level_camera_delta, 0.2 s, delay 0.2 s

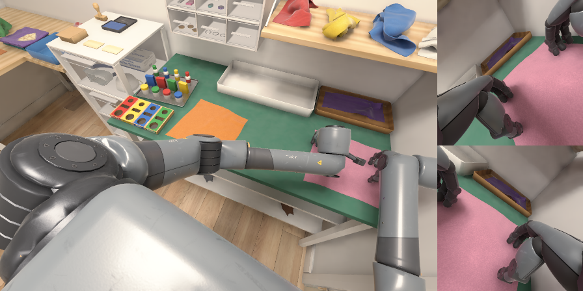R 543 594 292, 1 100 1, 53 -1 85, 56, tips 16 11 124, 27 83 125, 6 83 125, -16 83 121. L 376 595 370, 1 100 1, -53 1 -85, 56, tips 17 -10 123, 27 -83 124, 6 -83 125, -16 -83 121. Base. Camera 611, 0 83 56, 100 0 0

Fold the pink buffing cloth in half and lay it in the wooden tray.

R500506500500500500501t501500499i500500500m500500500r500500500 L500506500500500500501t500500500i500500500m500500500r500500500
